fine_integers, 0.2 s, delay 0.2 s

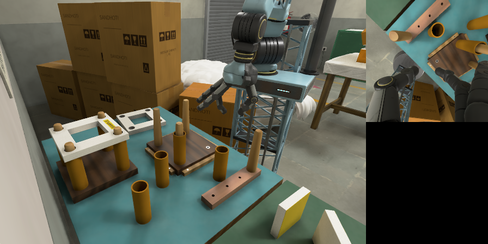R 501 55 1124, 3 -6 -100, 55 -83 7, 40, tips 0 -32 175, 30 121 160, 0 30 178, -30 125 157. Base. Camera 1185 343 1453, -70 -53 -47, -60 80 0
50142,5529,112389,29454,8793,167,3955,0,-3238,17532,3034,12145,15990,0,3047,17788,-3034,12454,15711,0,0,0

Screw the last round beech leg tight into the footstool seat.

51606,13863,112064,23721,19942,602,4001,0,-3314,17515,3034,12530,15606,0,3115,17781,-3034,12492,15731,-15,0,0
